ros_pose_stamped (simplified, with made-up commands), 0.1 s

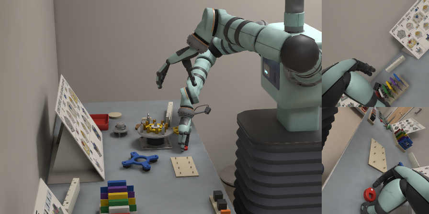R 342 -192 13, 0 0 -100, 43 90 0, 24, tips 13 13 105, 13 65 105, 6 36 62. L 437 239 404, 0 0 -100, -100 0 0, 81, tips 13 10 103, 18 -89 104, 3 -90 105. Base. Camera 646 1688 859, -11 -94 -34, -99 11 0
right_pose: {position: {x: 0.3416, y: -0.1917, z: 0.0128}, orientation: {x: 0.220, y: 0.975, z: 0.000, w: 0.002}}
right_gripper: {position: 0.0245}
right_thumb: {thumb_x: 0.0130, thumb_y: 0.0135, thumb_z: 0.1046}
right_index: {index_x: 0.0129, index_y: 0.0649, index_z: 0.1054}
right_middle: {middle_x: 0.0056, middle_y: 0.0363, middle_z: 0.0620}
left_pose: {position: {x: 0.4367, y: 0.2394, z: 0.4045}, orientation: {x: -0.708, y: 0.707, z: -0.001, w: 0.000}}
left_gripper: {position: 0.0806}
left_thumb: {thumb_x: 0.0127, thumb_y: 0.0103, thumb_z: 0.1033}
left_index: {index_x: 0.0178, index_y: -0.0890, index_z: 0.1043}
left_middle: {middle_x: 0.0034, middle_y: -0.0895, middle_z: 0.1052}
base: {forward: 0.0000, left: 0.0000, turn_left: 0.000}

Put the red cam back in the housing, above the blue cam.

right_pose: {position: {x: 0.3414, y: -0.1917, z: 0.0121}, orientation: {x: 0.220, y: 0.975, z: 0.000, w: 0.002}}
right_gripper: {position: 0.0225}
right_thumb: {thumb_x: 0.0130, thumb_y: 0.0164, thumb_z: 0.1045}
right_index: {index_x: 0.0129, index_y: 0.0625, index_z: 0.1054}
right_middle: {middle_x: 0.0056, middle_y: 0.0363, middle_z: 0.0621}
left_pose: {position: {x: 0.4368, y: 0.2394, z: 0.4044}, orientation: {x: -0.708, y: 0.707, z: -0.001, w: 0.001}}
